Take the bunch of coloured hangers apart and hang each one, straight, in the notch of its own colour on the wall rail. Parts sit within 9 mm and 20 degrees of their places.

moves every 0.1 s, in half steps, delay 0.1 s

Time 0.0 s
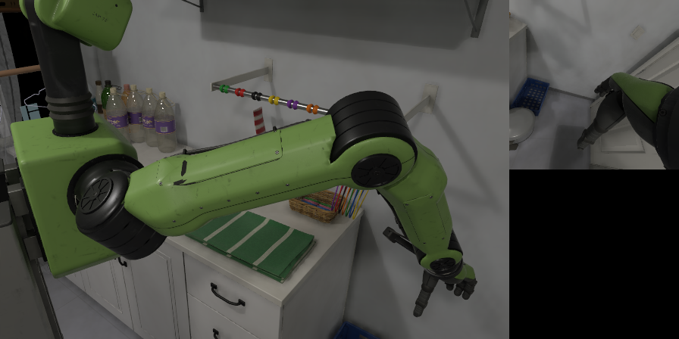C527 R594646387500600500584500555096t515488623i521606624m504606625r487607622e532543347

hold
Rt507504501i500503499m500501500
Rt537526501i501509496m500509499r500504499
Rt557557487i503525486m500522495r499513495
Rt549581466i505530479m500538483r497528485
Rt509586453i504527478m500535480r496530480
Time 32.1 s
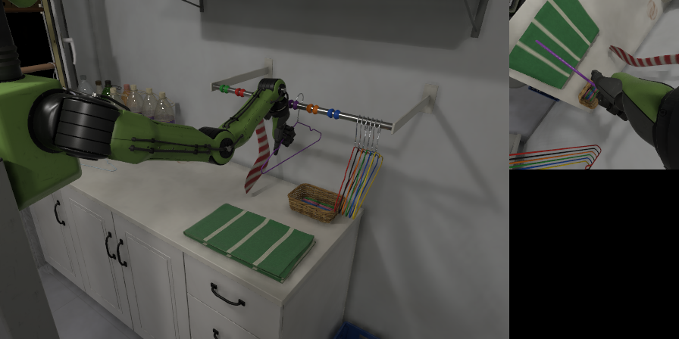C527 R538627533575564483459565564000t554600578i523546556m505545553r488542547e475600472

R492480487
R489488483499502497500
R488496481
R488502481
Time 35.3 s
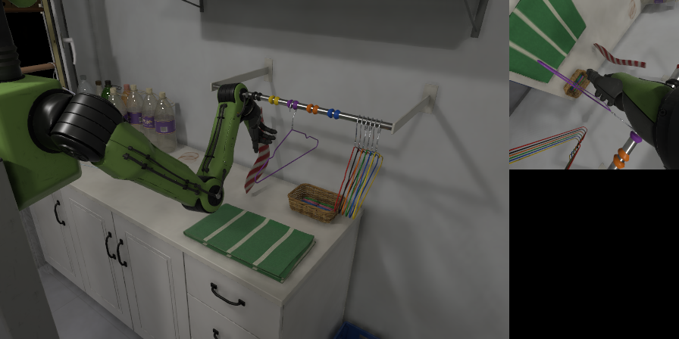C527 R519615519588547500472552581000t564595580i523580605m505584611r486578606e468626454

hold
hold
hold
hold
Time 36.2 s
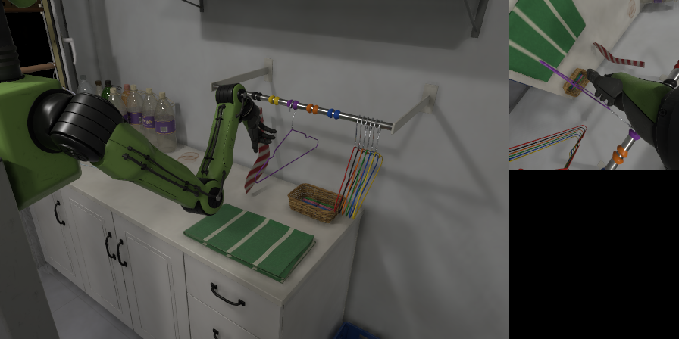C527 R519615518588547500473552581000t564595580i523580605m505584611r486578606e468627453

R508494490501502498500i499481487m500478485r501480485
R519490481500504494500i499494496m500494496r501494495
R533488473497504490500t499501500i500496498m500496498r501496498
R544488465494504487500t497502500i500496497m500496497r501496497
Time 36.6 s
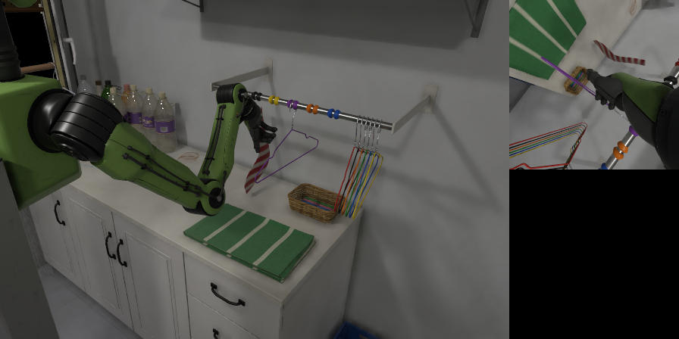C527 R521614516589545498475552581000t564595580i523567597m505569602r487565597e470627451

R559494459488506485500t496502499i500495496m500494496r500495497
R573504455484506486500t496502499i500494496m500494495r500495496
R581510456479506488500t496502499i500495495m500494495r500495496
R581516456477506492500t496502499i500495495m500494495
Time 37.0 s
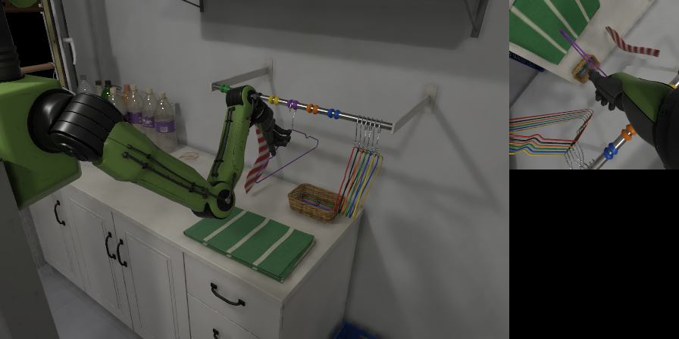C527 R534613508593535492484561578000t560598579i523565595m505567600r488563596e477625444

R580516458477506494500t496502499m500496496r500497497
R581518456479506495500i500497497m500497496r500497497
R581516456480506495500t498500500i500497497m500497497
R578518457480506495500m500498497r500498498
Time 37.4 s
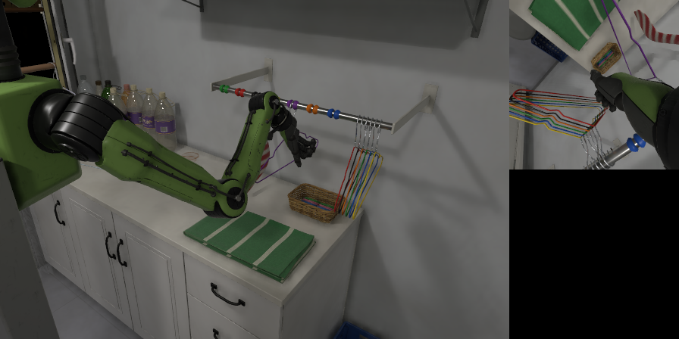C527 R552616498594528482491574567000t556600578i523559590m505560594r488558591e484620439

R568516462484504497500t499500500i500498498m500498497r500498498
R555512469489502496500t499500500i500499498
R541508478492502497500t510496502i500500499m500500499r500499497
R527506484494500498500t510496502m500501500
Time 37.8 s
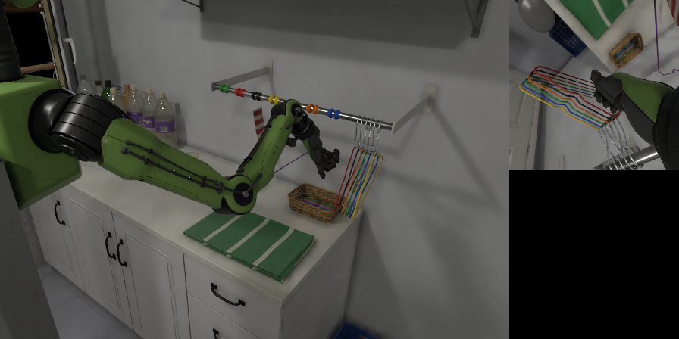C527 R567619489594523475495582558000t555600578i523557586m505558590r488555588e489616436

R513502492496500499500
hold
hold
hold
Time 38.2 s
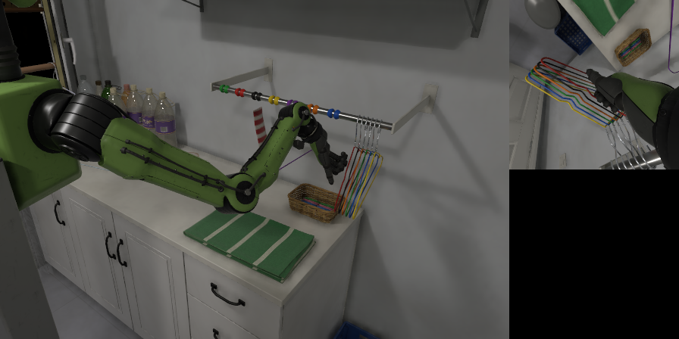C527 R571620487594522475496583555000t565596580i523557586m505559590r488555586e490615435

hold
hold
R497502501
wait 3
R503508503499500502500
R508518507497498503500
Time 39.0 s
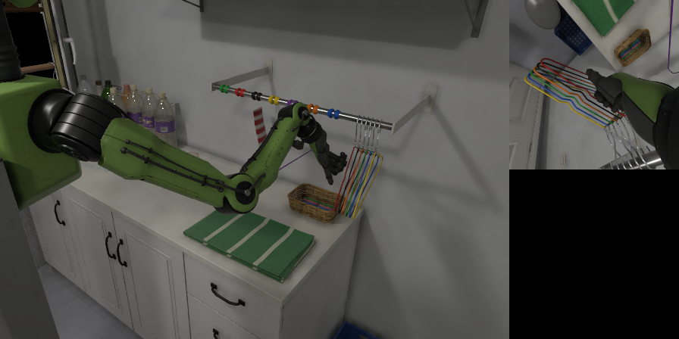C527 R571620487594522475496583555000t565596580i523557586m505559590r488555586e490615435

R511528510496498505500
R514534513498498506500
R518532510
R520524505
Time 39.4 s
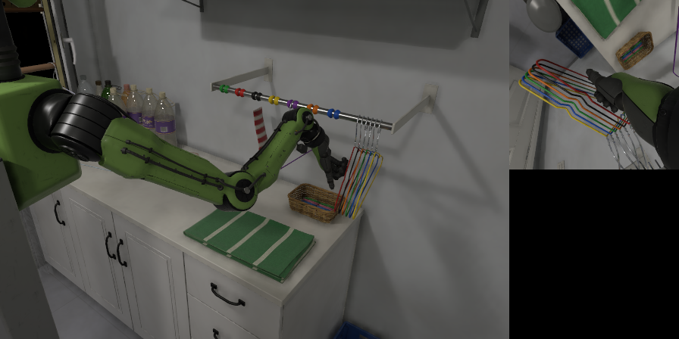C527 R573626489594525475492584554000t565596580i523557586m505559590r488555586e489614438

R520514498
R518504496
R511492493
R504484495
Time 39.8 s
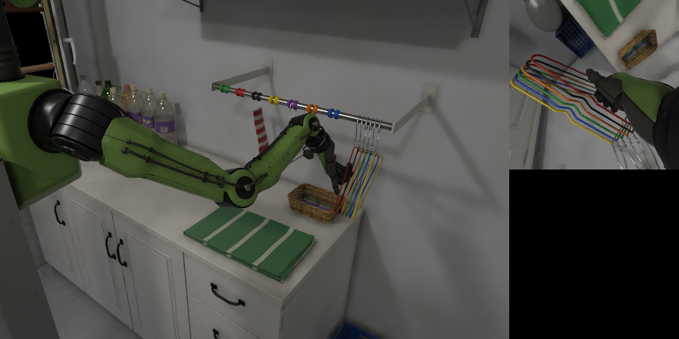C527 R578629489594525476492584554000t565596580i523557586m505559590r488555586e490613439

R501482498500500500500
R500482500500500500500
R497480501
R494480500501502503500
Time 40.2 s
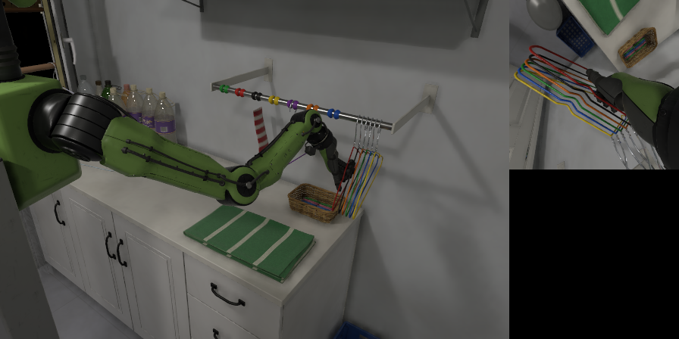C527 R578626489594524475492584553000t565596580i523557586m505559590r488555586e490612439

R489482502502506505500
R485488505504506506500
R485492507502506505500
R488494504502504505500
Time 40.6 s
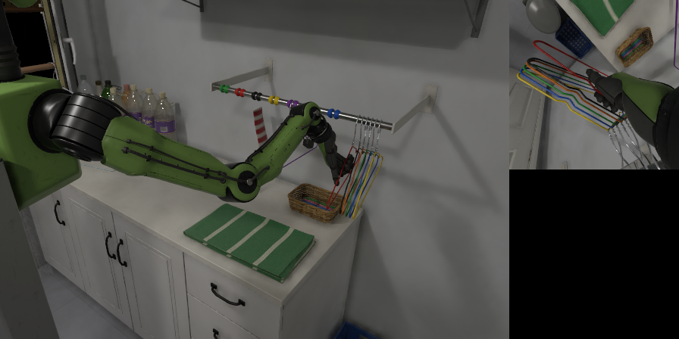C527 R576623489592527473492583555000t565596580i523557586m505559590r488555586e491610441

hold
hold
hold
hold
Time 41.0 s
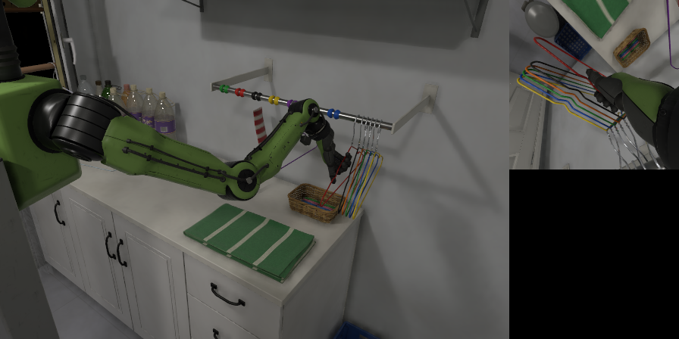C527 R575622490591530471491582556000t565596580i523557586m505559590r488555586e490610442

hold
hold
hold
hold
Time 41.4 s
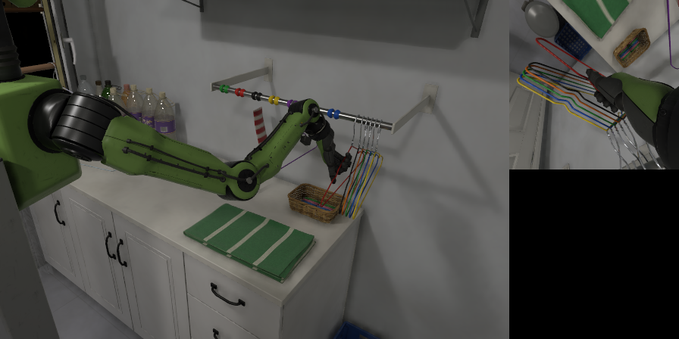C527 R575622490591530471491582556000t565596580i523557586m505559590r488555586e490610442

R502502501499500502500i500498495m500497494r500497494
R504504501499502504500i500495489m500493488r500494489
R503504503501502504500i500494489m500493488r500494489
R505506504500502506500i500494489m500493488r500494488
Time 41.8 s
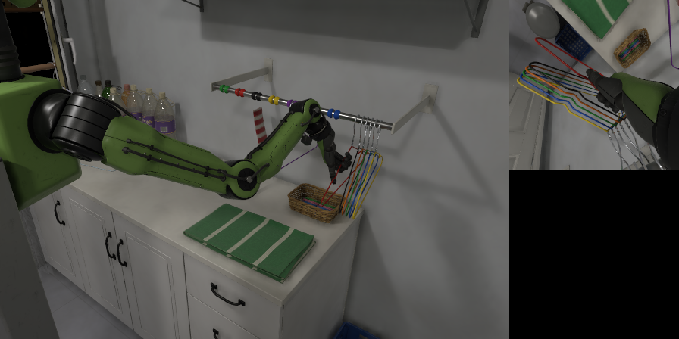C527 R575623490590531471490583556000t565596580i523555580m505555584r488552580e491609443

R506508502498502506500i500499497m500499497r500498497
R506508502498500506500t499500500
R503506503499500504500t498501499i500500499m500500499r500500499
R503504503501502504500t497501499i500500498m500500498r500500499
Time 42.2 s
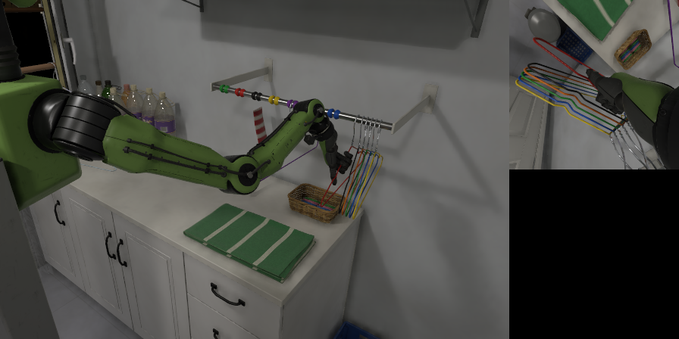C527 R576624490589534469487583555000t564596580i523551573m505551576r488547572e491607445

R501504503t496502499m500500497r500500498
R500502500499500502500t495502499i500500497m500500497r500500498
R500502500t495502499
R502502501499500502500t496502499i500500497m500500496r500500497
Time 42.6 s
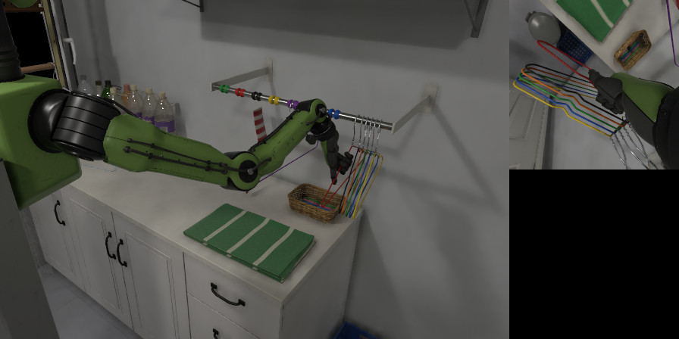C527 R577625490588536469486582555000t560598579i523551570m505551572r488547570e491606446

Rt497501499i500500497r500500497
Ri500500497m500500496r500500497
R499502502499500502500i500500497m500500497r500500497
Rt499500500i500500497m500500497r500500497
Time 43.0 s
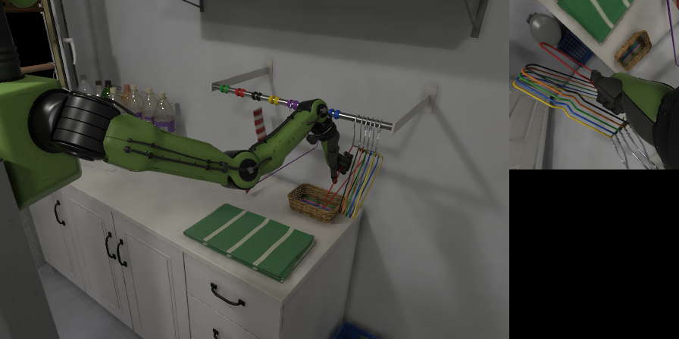C527 R577626491587537468485582555000t555600578i523551566m505551568r488547566e491605447

Ri500500497m500500497r500500497
R500502500i500500497m500500497r500500497
R500502500499500502500m500501497r500500497
Ri500501497m500501497
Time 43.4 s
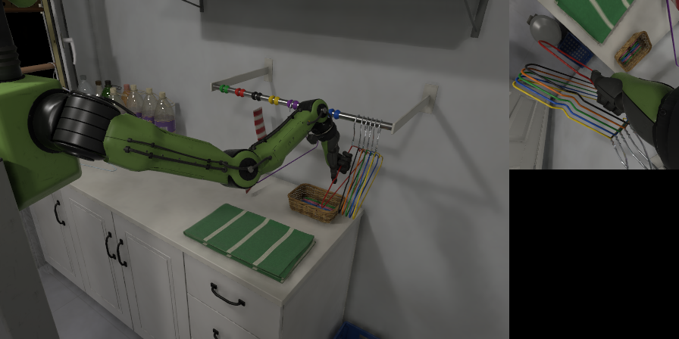C527 R577626491587538468484582554000t554600578i523550563m505550565r488547562e491605447

R501500503i500501497m500501497r500501497
R501500503501502503500m500501496
R500500500i501501497r500501497
R500502500m500501496
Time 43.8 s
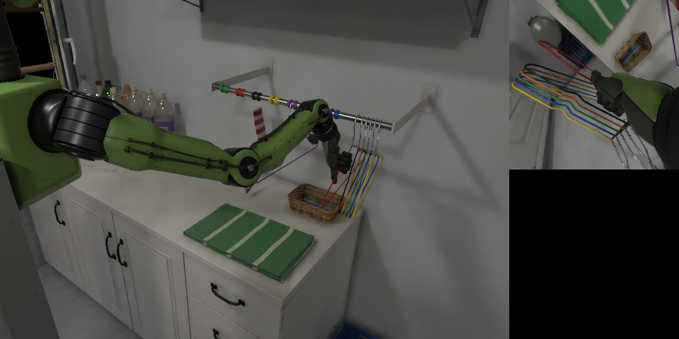C527 R577627491586539468483582555000t554600578i523549561m505549563r488547560e491603448

Ri500501497r500501497
R499502502i500501497m500501496r500501497
R499502502499500502500i500501497
Ri500501497m500501496r499501497
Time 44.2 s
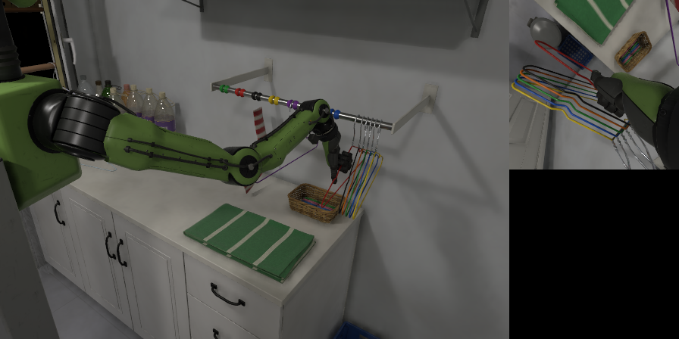C527 R577627491586539468483582555000t554600578i523548559m505548560r488546558e491603448

Ri500501497
Ri500501497m500501496r500501497
R500502500499500502500r500501497
Rm500501497
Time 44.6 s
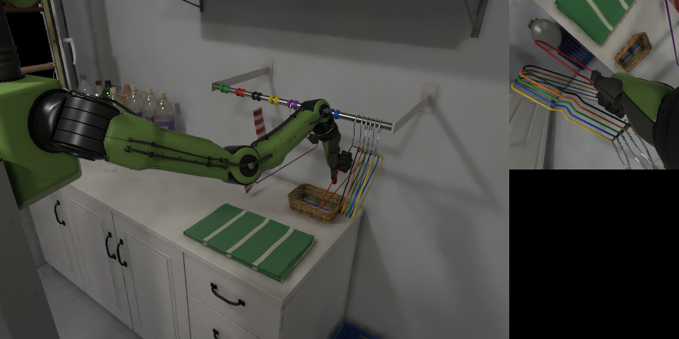C527 R577627491586540467482582554000t554600578i523547557m505546557r487545556e491603449

Rm500501497r500501497
R499500502m500501497
Rm500502497r500501497
R499500502499500502500
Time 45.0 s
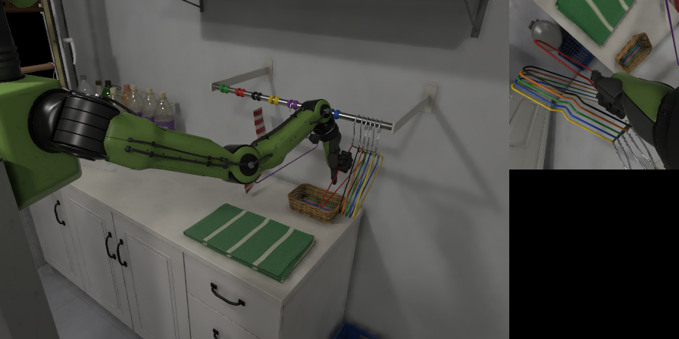C527 R577628491585541467482582554000t554600578i523547556m505545555r488544554e491602449

Rm500502498r500501497
R500502500
Rr500501497
hold
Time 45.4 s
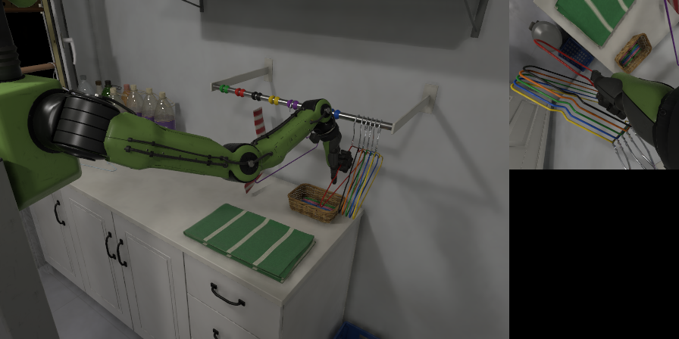C527 R577628491585541467481582554000t554600578i523547556m505545553r488543552e491602450

R500500500r499501497
R499500502499500502500
R499500502r500501497
hold
